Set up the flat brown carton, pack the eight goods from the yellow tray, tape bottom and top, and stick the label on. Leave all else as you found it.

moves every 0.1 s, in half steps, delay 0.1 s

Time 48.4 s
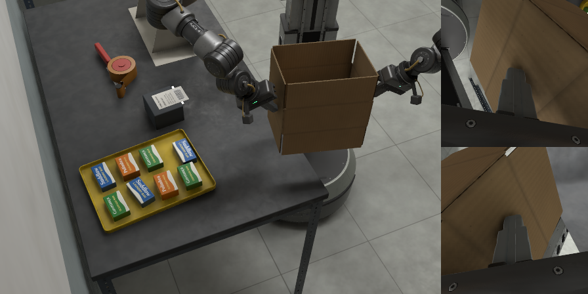C551 R545791525558577526419559505000e466716554 L614791535437577512423441475000e708743560

B500500502
B500500505
B501500508
B501500511
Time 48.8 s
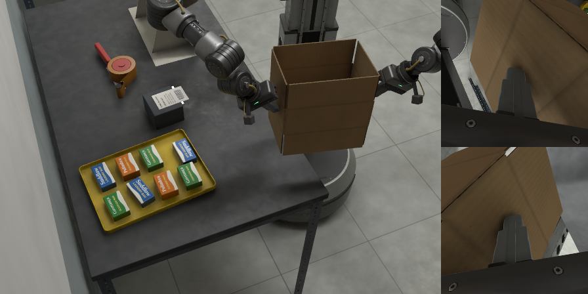C551 R546791525558577527419559504000e467716552 L615791536437577511423441474000e709743562

B502500513
B502500515
B502500516
B502500517
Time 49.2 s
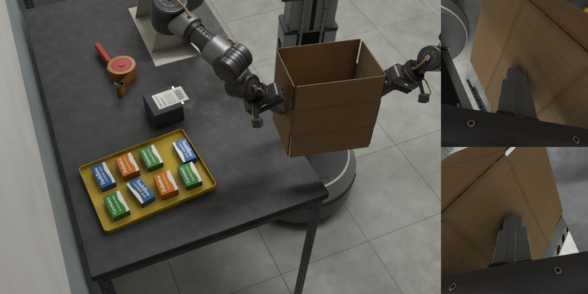C551 R551791522557577529419559501000e471716546 L620791536437577508425441471000e713743566

B502500517
B502500517
B502500517
B502500516
